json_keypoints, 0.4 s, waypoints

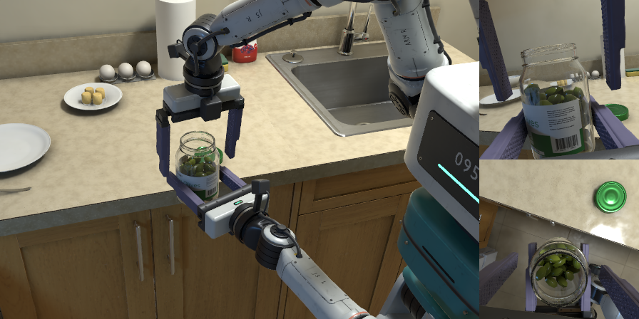R 425 -366 121, 2 -10 -99, -98 -18 0, 128. L 432 -387 77, 31 -95 0, -95 -31 0, 80. Camera 663 462 722, -30 -76 -57, -94 33 5
{"right": {"points": [422.7, -353.8, 239.9, 497.8, -352.9, 120.6, 352.2, -379.1, 120.5]}, "left": {"points": [395.2, -272.5, 76.9, 384.5, -402.0, 77.1, 479.8, -371.2, 77.2]}}

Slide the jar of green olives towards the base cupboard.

{"right": {"points": [422.8, -353.9, 240.5, 477.6, -356.7, 121.2, 372.8, -375.5, 121.1]}, "left": {"points": [394.9, -272.3, 77.8, 389.1, -400.4, 78.4, 474.7, -372.6, 78.4]}}
